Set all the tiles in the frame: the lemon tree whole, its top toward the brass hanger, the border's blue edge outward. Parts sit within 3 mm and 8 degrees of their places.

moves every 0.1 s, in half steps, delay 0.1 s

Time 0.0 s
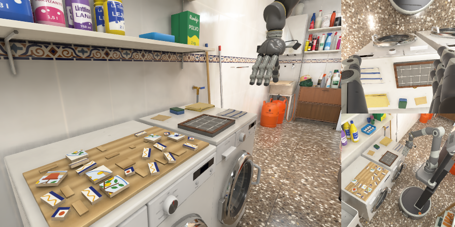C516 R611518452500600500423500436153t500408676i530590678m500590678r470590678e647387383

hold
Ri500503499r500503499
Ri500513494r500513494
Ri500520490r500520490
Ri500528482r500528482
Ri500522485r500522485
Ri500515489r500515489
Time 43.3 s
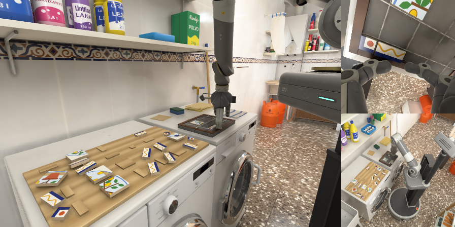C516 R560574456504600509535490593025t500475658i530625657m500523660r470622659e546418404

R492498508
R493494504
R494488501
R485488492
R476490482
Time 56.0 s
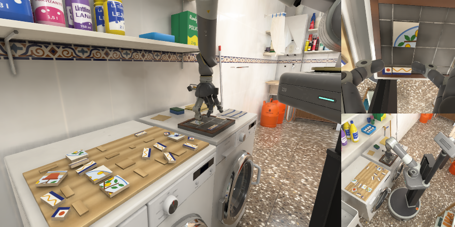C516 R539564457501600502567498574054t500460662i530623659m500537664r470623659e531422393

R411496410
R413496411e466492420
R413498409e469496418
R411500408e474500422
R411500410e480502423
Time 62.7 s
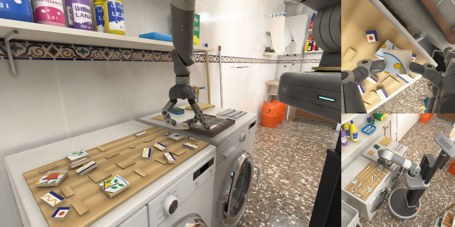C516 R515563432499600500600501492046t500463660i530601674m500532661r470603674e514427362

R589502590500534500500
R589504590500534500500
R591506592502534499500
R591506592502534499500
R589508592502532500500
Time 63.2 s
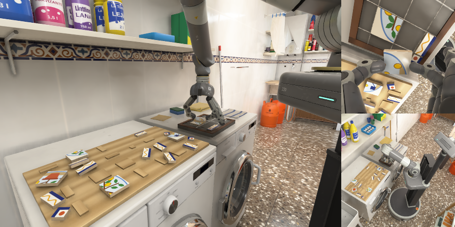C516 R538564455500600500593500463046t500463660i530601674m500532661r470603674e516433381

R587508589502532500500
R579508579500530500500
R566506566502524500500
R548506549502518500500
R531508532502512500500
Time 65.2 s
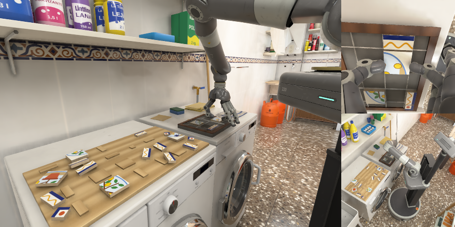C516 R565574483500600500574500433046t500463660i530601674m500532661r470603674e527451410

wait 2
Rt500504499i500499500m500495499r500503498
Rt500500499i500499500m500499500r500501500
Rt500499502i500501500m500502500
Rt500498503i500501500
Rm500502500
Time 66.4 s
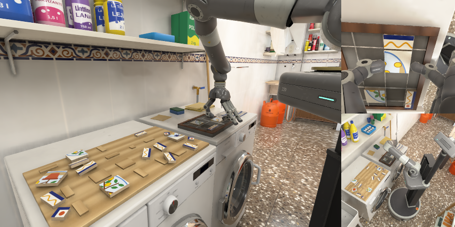C516 R564572483500600500575500434051t500462660i530613667m500536662r470615665e527449409

R470470480500490500500t500508498i500512490m500492498r500510492
R448474467498480500500t500501499m500498499r500508493
R425478453498472500500t500502499i500507494m500496499r500503498e465474440
R407486442500466498500t500504499i500505495m500496499r500502498e460476428
R396492435500464498500t500508499m500494499
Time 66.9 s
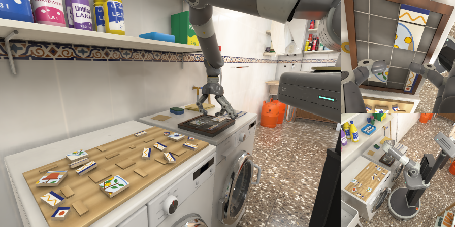C516 R551566474500600500585500448044t500465659i530621661m500532661r470623658e522443400

R393494433498462500500m500494499
R395496433498462500500m500495500
R395500433498462500500t500500499i500505496m500498499
R393504433499462498500t500502499i500502498m500494498r500495505
R395506433500462498500t500498500i500505495m500499500r500501500
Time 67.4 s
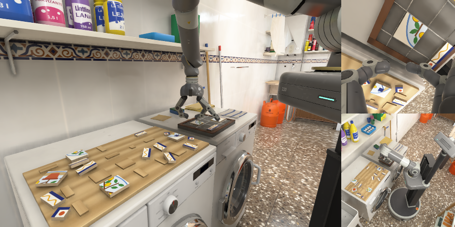C516 R522565456502600500598498482029t500472658i530620661m500525660r470624657e513437379

R400508438500464500500t500501499i500503498m500496499r500498502
R414510446498468500500t500501500i500505495m500502501r500502498
R430518456498476500500
R448524469500482502500i500503497r500503497
R466528477500488502500r500504496
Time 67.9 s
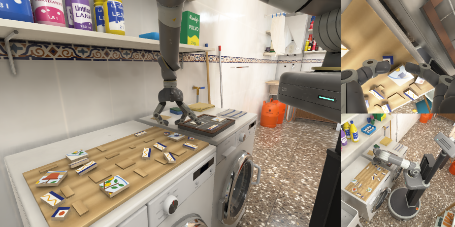C516 R498568441503600500599497511027t500473657i530623658m500523659r470622660e508438365

R481526487500492502500
R491518496
R497510497500500500500
R500502498
hold
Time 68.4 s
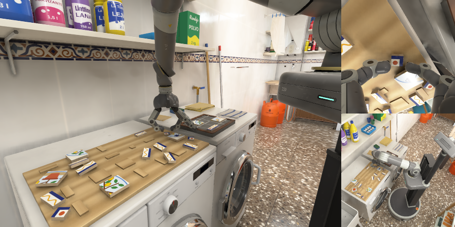C516 R494574438503600500599497516028t500473658i530625657m500524660r470622660e507441364

hold
R500506500
R500510500
R500512500
R500512500t500504500m500496500r500503497
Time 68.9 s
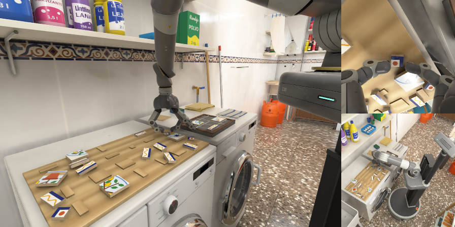C516 R494575438503600500599497516028t500473658i530625657m500524660r470622660e506442364

R500510500t500505500
R500506500m500496500
R500504500t500504500m500496500
Rm500496501
R502502500t500502501m500496501
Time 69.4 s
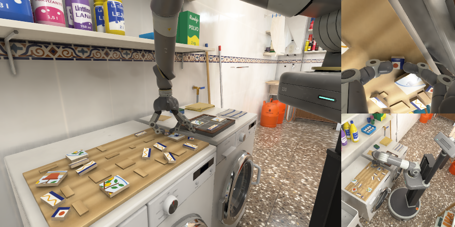C516 R494577438502600500599498516018t500479657i530625657m500519660r470621660e506443364

Rt500502501m500501500
Rt500503501
R500500500t500503501
R500496500t500503501
R502492500t500504500
R500486500t500504500
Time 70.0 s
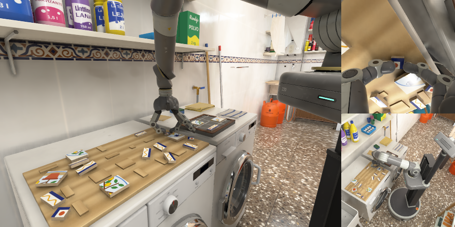C516 R494576439502600500599498516013t500484658i530625657m500520660r470621660e506442364

R500482500t500504500
R500478500t500503500
R500478500t500503500
Rt500503500
R500496498t500503500
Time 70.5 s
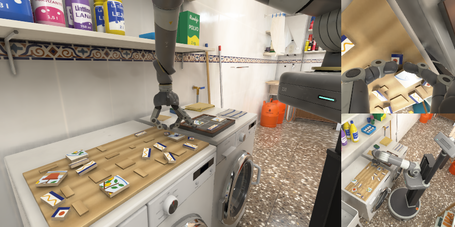C516 R494571439502600501599498516009t500488658i530625657m500520660r470621660e507440363

Rt500499499m500498499
Rt500501498i500497503m500494497r500502498
Rt500502500i500500501m500495500r500504496
Rt500496501m500499501r500505496
Rt500484501i500501499m500508501r500503497
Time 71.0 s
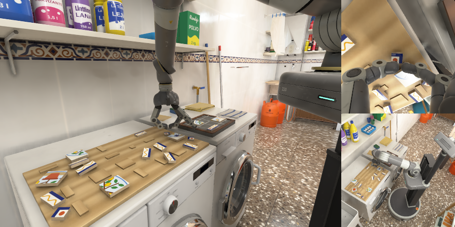C516 R495571438502600500599497516003t500490657i530624657m500516659r470620661e507439363

R500502500t500484501r500505496
Rt500488500m500507500r500502498
Ri500503497
hold
hold
hold
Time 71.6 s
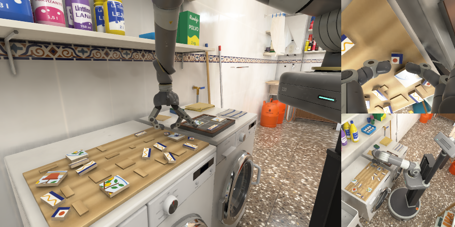C516 R494571438502600500599497516027t500474658i530622659m500524660r470625657e507439363

hold
R500502500
R500506500
R500508500
R500508500
R500506500
R500506500
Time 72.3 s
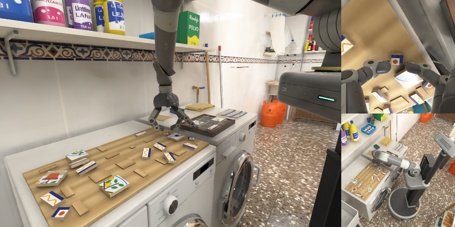C516 R494573438502600500599498516027t500474658i530622659m500524660r470625657e507440363

hold
hold
hold
R500504500
R500512500
R500516500
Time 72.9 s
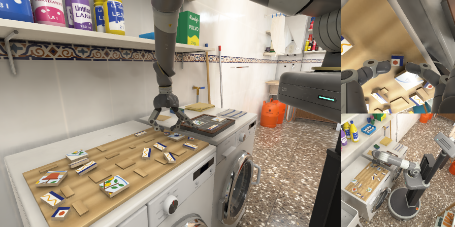C516 R494574438502600500599497516027t500474658i530622659m500524660r470625657e506442364

R500514500t500506500i500502498m500496500
R500510500t500507500m500495500
R500508500
Ri500503497m500495500
Rt500499499m500497499r500499500
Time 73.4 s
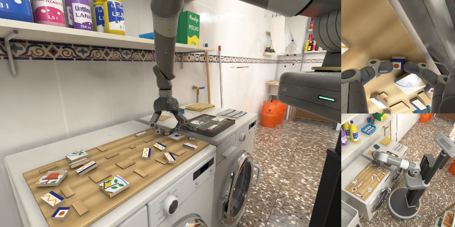C516 R494577438502600500599498516020t500479658i530621660m500521660r470625657e506443365

Rt500501498i500501499m500494497r500495504
Rt500504496i500496503m500491495r500493506
R500500500t500505497i500493506r500492506
Rt500506497i500492506m500490496r500492506
R500494500i500495504r500492506
R500490500i500496503r500492505
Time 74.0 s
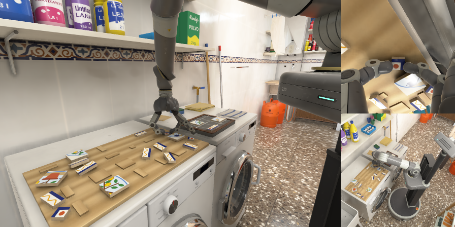C516 R494577439502600500599498516020t500478658i530613667m500520660r470615664e506443365

R500486500i500496503r500492505
R500482500i500497502r500492505
R500478500r500492505
R500478500r500492504
R502486500r500491504
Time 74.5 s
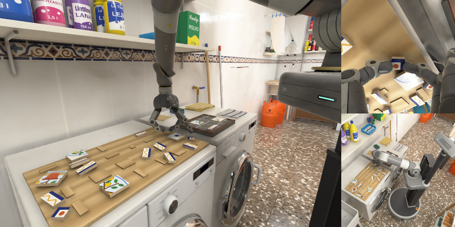C516 R494573439502600500599498516019t500478658i530607671m500520660r470604672e507441364

hold
hold
hold
R506486508500496500500
R518474521500492500500
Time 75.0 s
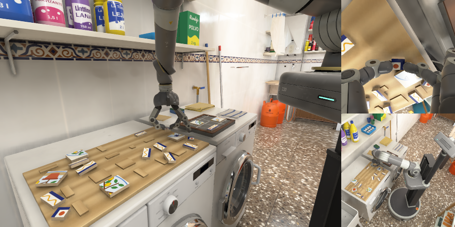C516 R495571439503600500599497516019t500478658i530605672m500520660r470595675e507439363

R535472542500490500500
R549478559500484500500
R561484577500480500500
R572490586500476500500e526498572
R577494589500476500500
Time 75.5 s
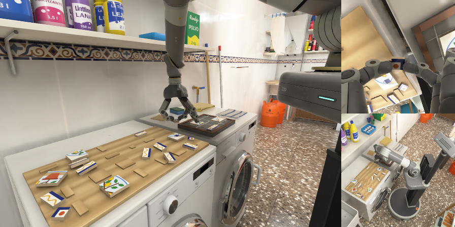C516 R507565454502600501595497530019t500478658i530605672m500520660r470595675e512435374

R577494591500476500500
R577496591500476500500
R577498591502474499500
R575500588502474499500
R575502590502476500500
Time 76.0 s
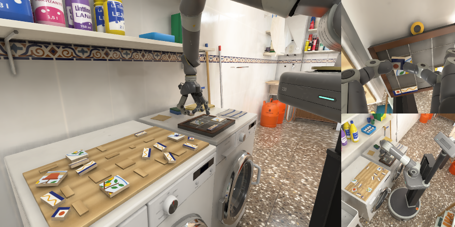C516 R528564479503600502585497553019t500478658i530605672m500520660r470595675e522437396

R575506590502476500500
R575508588502476500500
R565508578502480500500
R556508565502482500500
R540508547502486500500
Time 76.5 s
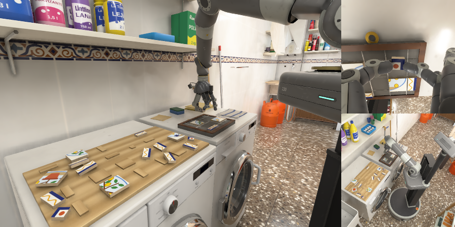C516 R549566504502600503570497571019t500478658i530605672m500520660r470595675e539445419

R525510531502492500500
R514514518502496500500
R508520508
R503520503
R500516500
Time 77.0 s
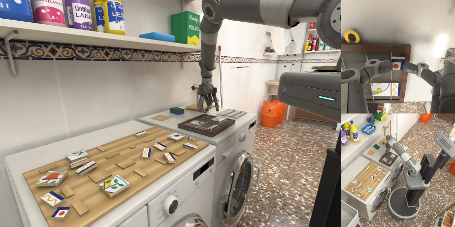C516 R553570509502600503567497574019t500478658i530605672m500520660r470595675e543449423

hold
hold
hold
R500504500
R500508500498498500500
R500512500
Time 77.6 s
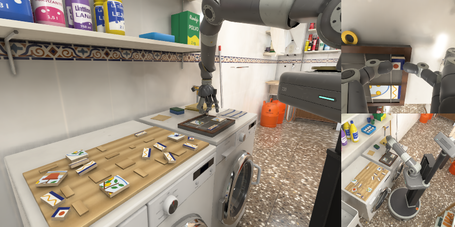C516 R553572509502600503567496574019t500478658i530605672m500520660r470595675e543450423

R500514500500500500500
R500512500
R500508498
hold
hold
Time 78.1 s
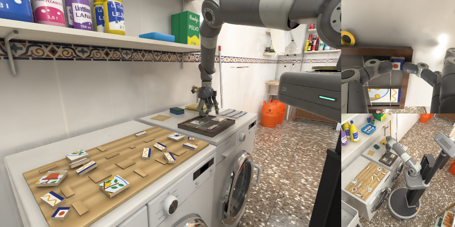C516 R553575509502600503566497575020t500477658i530605672m500520660r470595675e543452424

hold
Rt500503499i500501499m500495498
Rt500499500i500501500m500499500
Rt500498500i500501500m500502500
hold
Rt500498500
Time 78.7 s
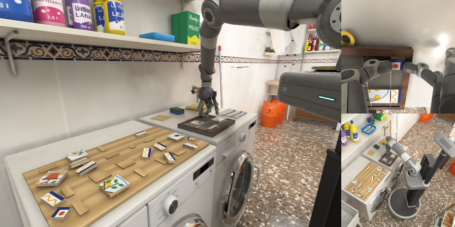C516 R553575509502600503566497575021t500476658i530605672m500520660r470595675e543453424

Ri500501499r500502499
R500496500t500498500i500508495m500503500r500511495
R500486500i500507495r500516491
R495476497500498500500i500514490m500502500r500520488
R486468490500494500500i500510492r500518488
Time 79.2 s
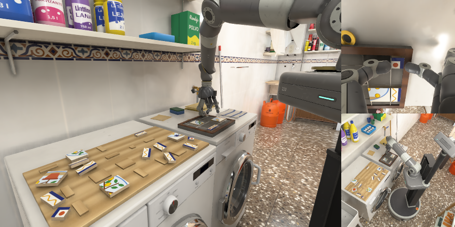C516 R553573509502600503566497575027t500474658i530609670m500524660r470610668e543451423

R470466478500486500500i500516487r500513490
R450470461500476500500r500507494
R429476446498464500500i500510492r500504497
R412482431498456500500i500505496
R399488424500452500500i500504496
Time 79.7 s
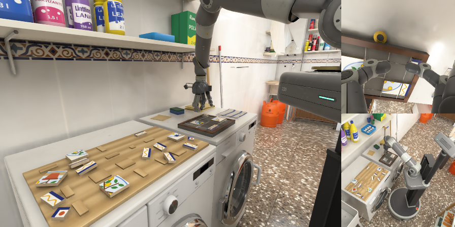C516 R540566499501600503548497588027t500474658i530622660m500524660r470624657e539442417

R398492421500452498500i500502498
R400494422498450500500
R400496422498450500500i500504496
R399498424498452500500e467488451
R397500423498452500500
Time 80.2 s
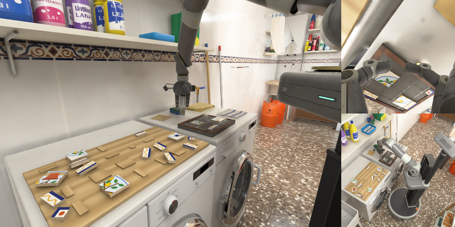C516 R509564475500600503497497600027t500474658i530622659m500524660r470625657e528432399

R397502423498450500500
R399504424500450500500
R400506422500452500500
R400508422498450500500
R407510428498454500500
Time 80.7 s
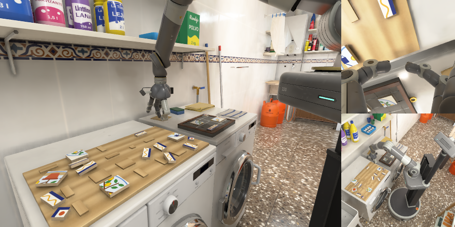C516 R481565454499600502451497587027t500474658i530622659m500524660r470625657e520432388

R418512439500460500500
R434516449500468500500
R452520461500476502500
R467524475500484502500
R481522487500492500500
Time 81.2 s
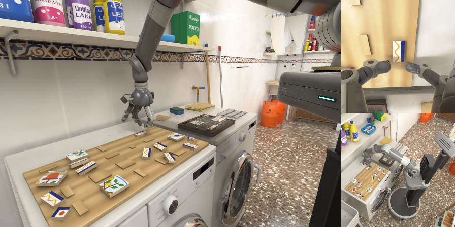C516 R465570441498600502429498571027t500474658i530622659m500524660r470625657e516436384

R489516493500496500500
hold
R500500500
hold
hold
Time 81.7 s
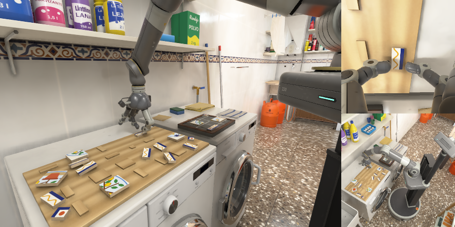C516 R463572440498600502427498569027t500474658i530622659m500524660r470625657e514439383

R500504500
R500508500
R498512500
R498514500
R500514500
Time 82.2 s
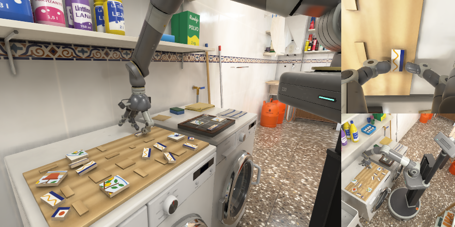C516 R463574440498600502427498569027t500474658i530622659m500524660r470625657e514440384

R500512500t500504500i500503498m500496500
R500508498t500505500m500495500
R500504498m500495500
R500502500t500504500m500495500
Rt500498500m500499500
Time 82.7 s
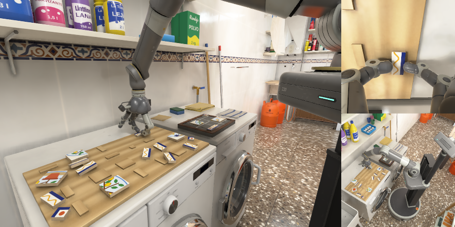C516 R463577440498600502427498569020t500477658i530624657m500520660r470625657e513441384

Rt500501499i500498502m500496498r500498502
Rt500503497i500493506m500492496r500494505
Rt500505497m500491495r500493506
Ri500492506r500492506
R500494500t500506497i500492506m500490495r500492506
R500490500i500492506r500492506
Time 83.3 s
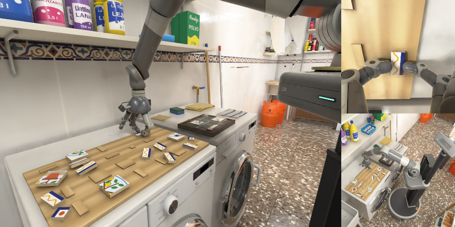C516 R463577440498600502427498569019t500477658i530616664m500519660r470616664e513442384

R500484500i500492505r500492505
R500480500i500492505r500492505
R500478500i500492505r500492505
R500480498i500492505r500492505
R500486500i500492504r500492504
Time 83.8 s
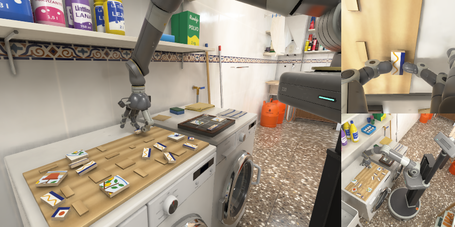C516 R463572440498600502427497569019t500477658i530605672m500519660r470605672e514439383

hold
hold
Ri500496502r500496501
R502498500
R511488507
R523476516
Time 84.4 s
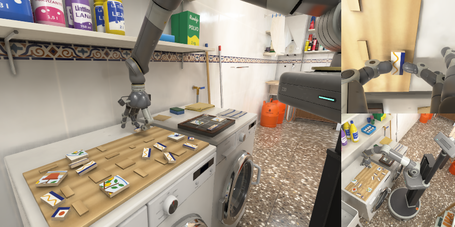C516 R463571440498600502427498569019t500477658i530596676m500519660r470595676e515438383

R542474529
R559478543
R576486558
R587488567
R592492568498498500500
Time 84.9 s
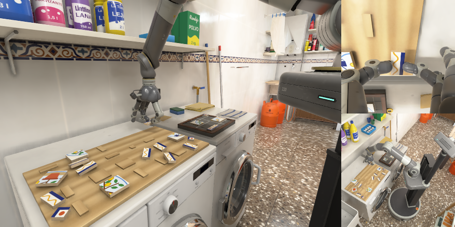C516 R476565450498600502427497569019t500477658i530594677m500519660r470594676e521431389

R594492568
R594496568
R594498568500500498500
R592498568
R591500567
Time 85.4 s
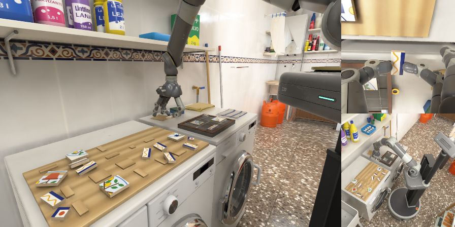C516 R504564470499600501427498568019t500477658i530594677m500519660r470594676e536428404

R592502570e540510545
R592504568500498500500e540514545
R592506568
R592508568
R582510559
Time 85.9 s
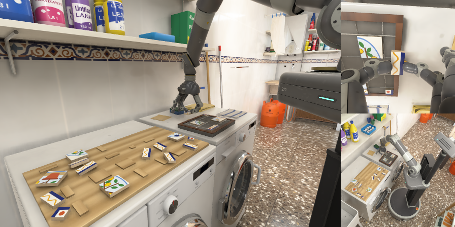C516 R530565489499600501426498567019t500477658i530594677m500519660r470594676e548432417

R568510550
R549508535
R532508522
R518516513
R508520508502498499500
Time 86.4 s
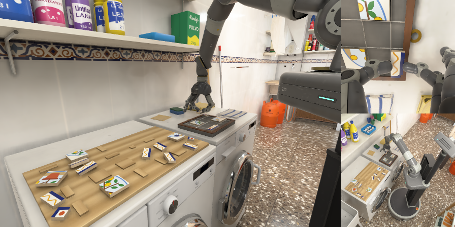C516 R544568500499600501426498567019t500477658i530594677m500519660r470594676e555437424

R503518503
R500514498500500500500
R500508498
hold
hold
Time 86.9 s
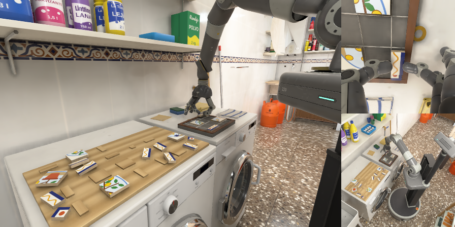C516 R545572501499600501425498567019t500477658i530594677m500519660r470594676e555439425

R500498500
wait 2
R500504500498500500500
R500508500
R500512500
R500512498
